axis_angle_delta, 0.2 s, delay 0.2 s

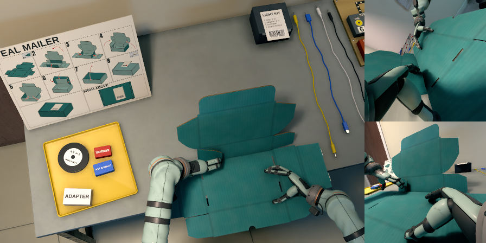R 434 -116 813, 8 84 -53, 99 -2 13, 81, tips 17 -7 104, 18 89 104, 3 90 105. L 538 97 822, 22 -4 -97, -3 100 -5, 81, tips 13 31 89, 18 -110 89, 3 -111 90. Base. Camera 219 216 2143, 34 -8 -94, -23 -97 0

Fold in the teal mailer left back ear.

right position: -0.1 0.0 -0.9; rotation: -0.56 0.83 0.02 1.2; gripper: 6.9; thumb: -1.3 0.3 -0.1; index: 0.0 0.0 0.0; middle: -0.6 -1.5 0.1
left position: -1.1 -1.0 -0.1; rotation: 0.20 0.89 -0.41 2.3; thumb: 0.0 0.0 0.0; index: 0.0 0.0 0.0; middle: 0.0 0.0 0.1
base: 0.0 0.0 0.0
